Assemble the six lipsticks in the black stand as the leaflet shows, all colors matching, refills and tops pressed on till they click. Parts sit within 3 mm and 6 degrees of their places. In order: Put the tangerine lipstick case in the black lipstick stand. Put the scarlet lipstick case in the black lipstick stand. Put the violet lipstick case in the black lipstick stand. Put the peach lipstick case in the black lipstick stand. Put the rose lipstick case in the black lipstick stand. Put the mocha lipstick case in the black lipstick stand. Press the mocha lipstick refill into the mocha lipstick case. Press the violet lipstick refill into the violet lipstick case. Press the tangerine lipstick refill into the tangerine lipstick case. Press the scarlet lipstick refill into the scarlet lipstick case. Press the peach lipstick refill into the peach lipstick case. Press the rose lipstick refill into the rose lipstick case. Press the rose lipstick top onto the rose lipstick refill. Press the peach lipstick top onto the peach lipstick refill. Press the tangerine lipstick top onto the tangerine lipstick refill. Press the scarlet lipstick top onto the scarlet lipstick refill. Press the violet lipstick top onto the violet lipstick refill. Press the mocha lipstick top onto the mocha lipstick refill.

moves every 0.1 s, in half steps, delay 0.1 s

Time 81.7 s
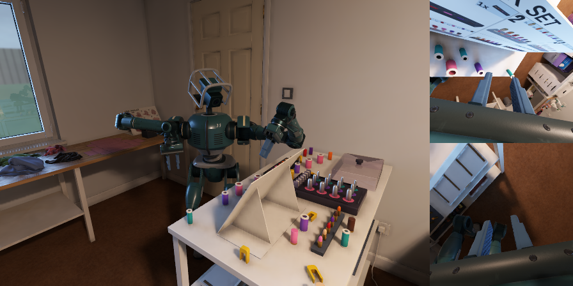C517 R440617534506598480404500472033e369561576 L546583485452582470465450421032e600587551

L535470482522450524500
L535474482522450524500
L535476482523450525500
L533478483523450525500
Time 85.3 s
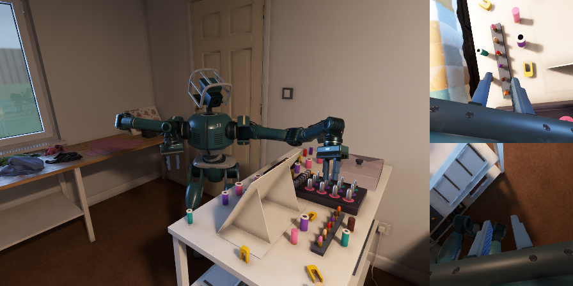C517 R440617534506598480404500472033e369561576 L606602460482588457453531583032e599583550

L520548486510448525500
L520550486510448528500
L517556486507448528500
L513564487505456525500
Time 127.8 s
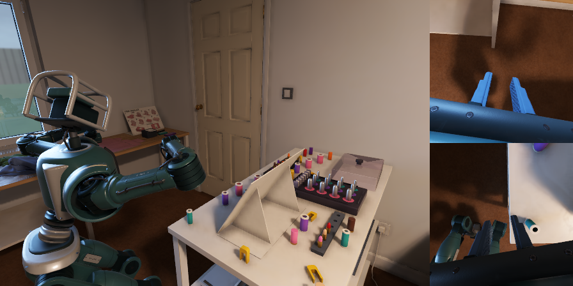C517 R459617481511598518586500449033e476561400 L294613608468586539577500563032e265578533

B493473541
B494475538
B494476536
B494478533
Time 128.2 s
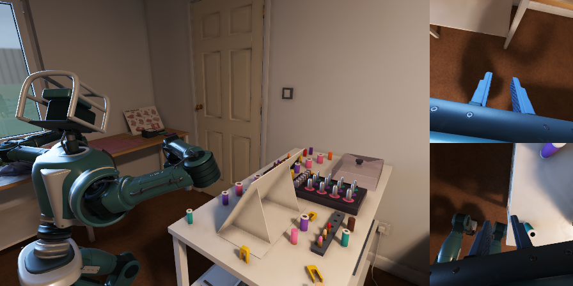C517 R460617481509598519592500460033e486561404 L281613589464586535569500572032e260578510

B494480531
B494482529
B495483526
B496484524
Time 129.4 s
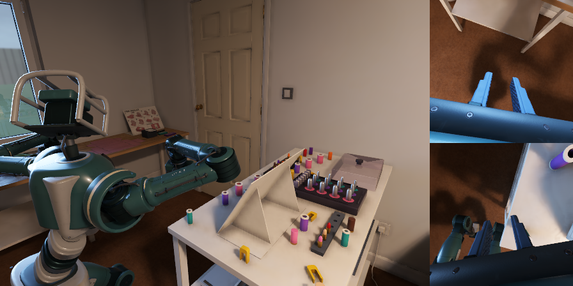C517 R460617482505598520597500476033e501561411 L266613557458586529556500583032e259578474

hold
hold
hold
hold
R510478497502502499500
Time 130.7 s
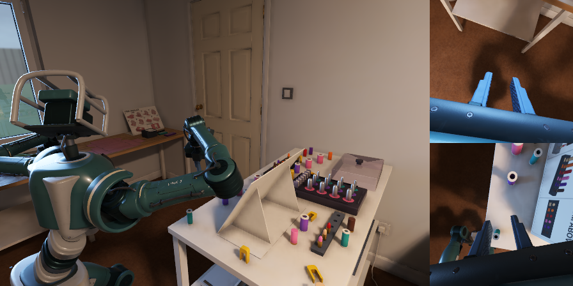C517 R486594474512595528593499464033e500562392 L265613557458586528556500583032e259578474

R597450467509514495500
R599452466509514495500
R597454467509514495500
R599456466511514494500
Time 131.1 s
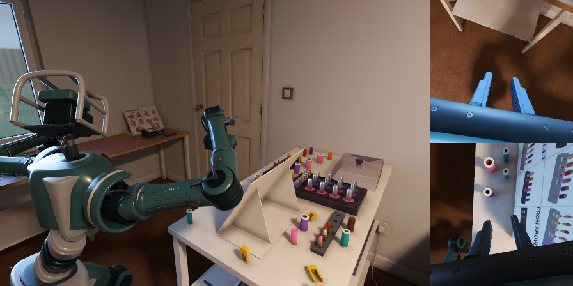C517 R507584467517593532589499455033e499565383 L265613557458586528556500583032e259578474

R602460466511516494500
R603466465512516496500
R603468465513514494500e495502484
R605474461513514494500
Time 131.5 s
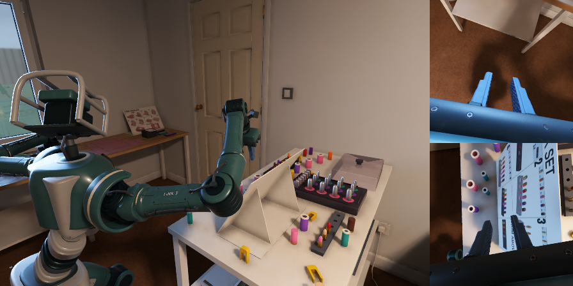C517 R528576459524590538584501445033e498567379 L265614557458586528556500583032e259578474

R605478461513514494500
R606490462513514494500
R608500461512516493500
R605516464512516493500
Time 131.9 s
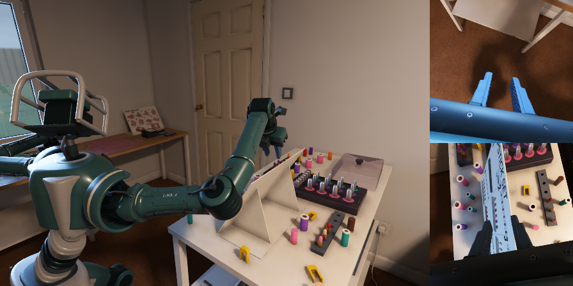C517 R550572451531585543578504438033e498568377 L265614557458586528556500583032e259578474

R603530468509516492500
R598548472508514494500
R593562475505514493500
R584574480504514492500e505512503
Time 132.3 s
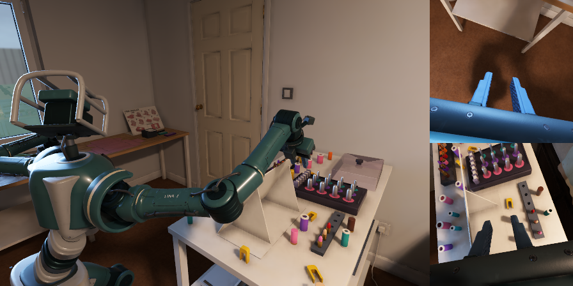C517 R569578444538581545572505431033e499570378 L265614557458586528556500583032e259578474

R578582485502514493500
R571588486501514494500
R564596489499512496500
R556600493499510496500
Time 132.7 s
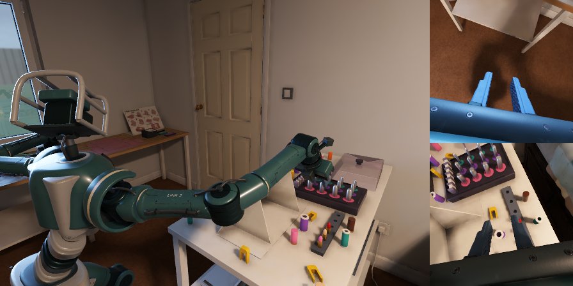C517 R587597439546579541564503423033e500573380 L265614557458586528556500583032e259578474

R547604495499508496500
R534604498499506496500
R523598499500504497500
R511580501
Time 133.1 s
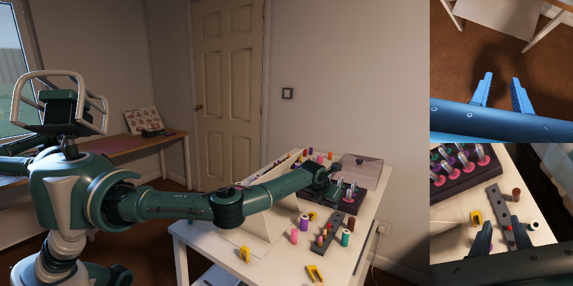C517 R596616437550578538560500420033e502579384 L265613557458586528556500583032e259578474

R506558501500502500500
R501530502
hold
hold
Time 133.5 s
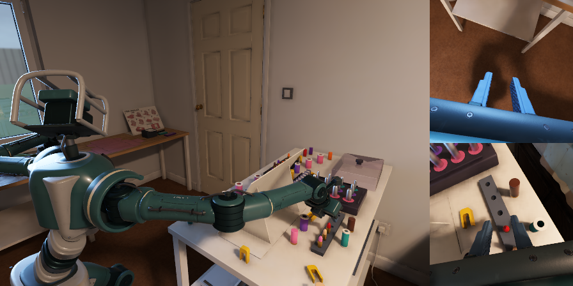C517 R598628437551578537559500419033e502583385 L265613557458586528556500583032e259578474

hold
hold
hold
R500500503
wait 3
R503506495
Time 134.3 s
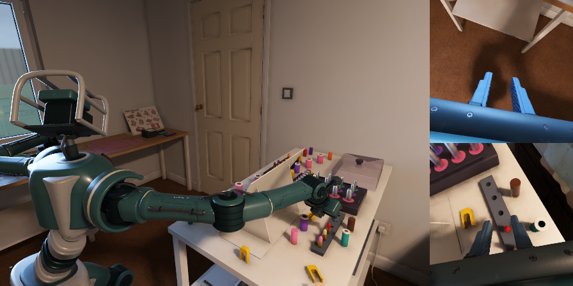C517 R598628438551578537559500419033e502583385 L265613557458586528556500583032e259578474

R505512491
R505518493
R502520499
R500528500
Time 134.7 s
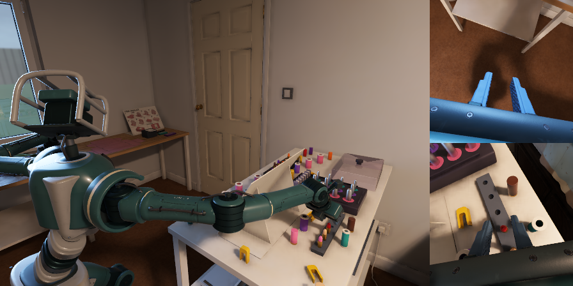C517 R598631436551578537559500419033e502583385 L265613557458586528556500583032e259578474

R500534500
R500534500
R500530500
R500522500
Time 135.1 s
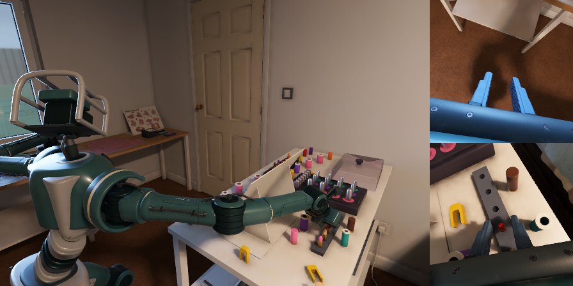C517 R598637436551578537559500419033e503585386 L265613557458586528556500583032e259578474

R500514500
hold
hold
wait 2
R500500500500500500474
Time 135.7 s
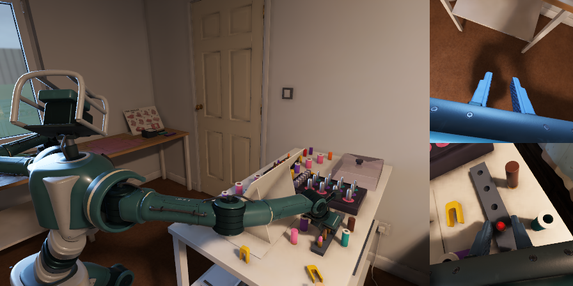C517 R598640436551578537559500419033e503587386 L265613557458586528556500583032e259578474

hold
hold
hold
hold
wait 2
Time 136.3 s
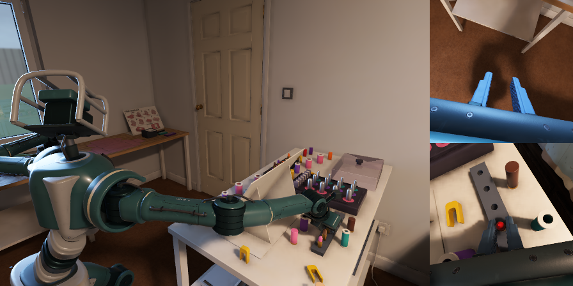C517 R598640436551578537559500419014e503587386 L265613557458586528556500583032e259578474

hold
R500498500
R500484500
R498462501
R494436505e496472493
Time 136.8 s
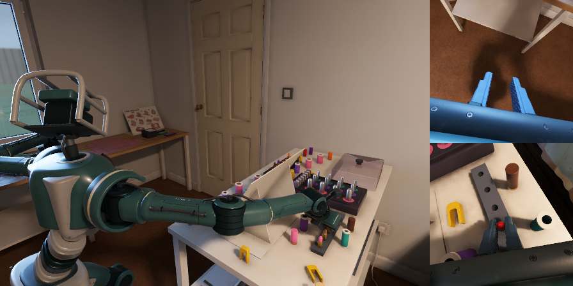C517 R598638436551578537559500419014e503586386 L265613557458586528556500583032e259578474

R487414513
R481400521500498500500
R475396526
R473396530
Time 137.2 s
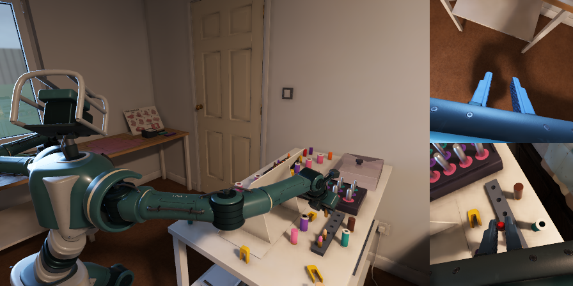C517 R596622439551578537559500420014e502580384 L265614557458586528556500583032e259577474

R470396532
R469396535500498500500
R468396537
R466398538500498500500
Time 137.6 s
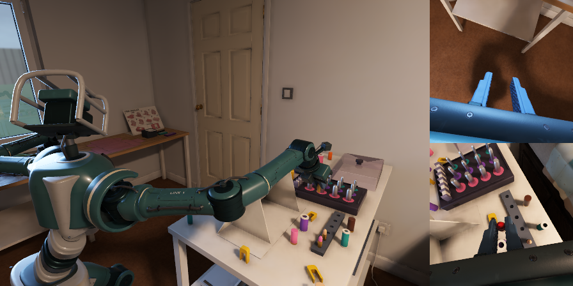C517 R589598446550578538560500420014e501574384 L265613557458586528556500583032e259578474

R463402538500498500500e497456525
R460404543500498500500e496454529
R455408547500498500500e494454533
R451416553
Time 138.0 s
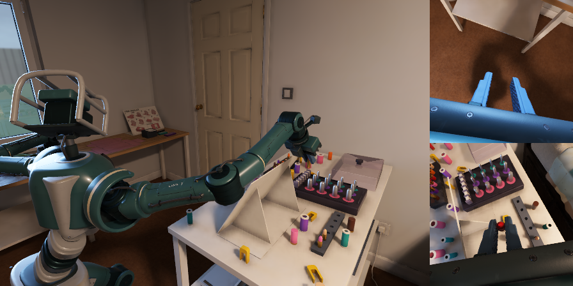C517 R581577455550578539561500421014e501565390 L265613557458586528556500583032e259578474

R446428560500498500500
R439452568
R434482572498498501500
R436522570500498500500
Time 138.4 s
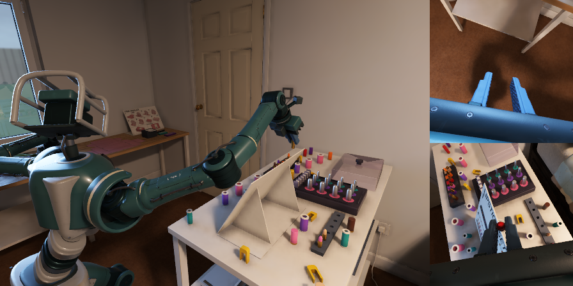C517 R569564468550578539562500422014e499558397 L265614557458586528556500583032e259578474

R441554564500496500500
R449580555
R455588549
R458594547501498502500e507524496
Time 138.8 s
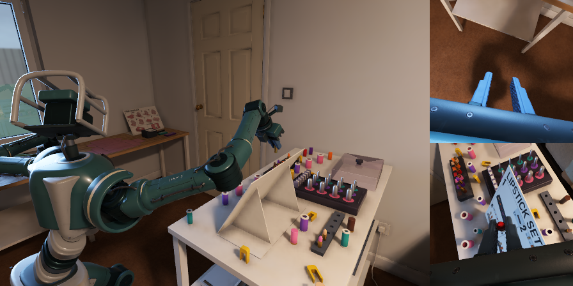C517 R559574480549578540563499422014e500560397 L265613557458586528556500583032e259578474

R459594544e507520502
R460592540e507520505
R463586538
R471568531500498500500
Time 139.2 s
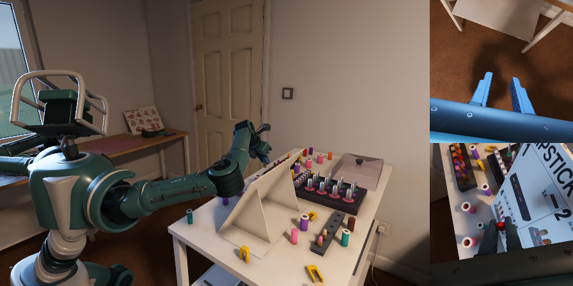C517 R549595490549578540564500423014e502565398 L265613557458586528556500583032e259578474

R479548522
R489524512
hold
hold
